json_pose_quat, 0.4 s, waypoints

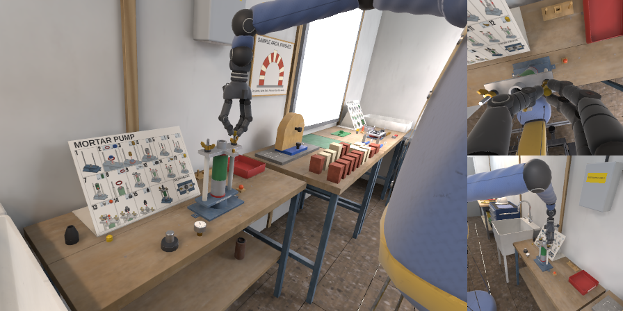R 751 -343 298, 0 0 -100, -27 -96 0, 5, tips 0 -14 176, 15 13 178, -15 13 178. Base. Camera 149 402 528, 59 -74 -33, -76 -65 9
{"arm": {"position": [0.751, -0.343, 0.298], "rotation": [0.000, -0.991, 0.135, 0.001], "gripper": 0.005, "thumb": [0.000, -0.014, 0.176], "index": [0.015, 0.013, 0.178], "middle": [-0.015, 0.013, 0.178]}, "base": [0.000, 0.000, 0.000]}

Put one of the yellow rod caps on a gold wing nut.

{"arm": {"position": [0.751, -0.343, 0.297], "gripper": 0.012, "thumb": [0.000, -0.018, 0.177], "index": [0.015, 0.018, 0.178], "middle": [-0.015, 0.017, 0.178]}}
